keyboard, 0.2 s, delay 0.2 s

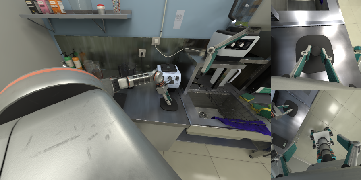R 262 138 189, 0 100 0, 62 0 -79, 144. L 292 581 530, 50 83 -23, -42 0 -91, 36. Camera 1420, 0 65 76, 100 0 0

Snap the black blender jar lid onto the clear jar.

L> a3 r42 w2 q4 x10
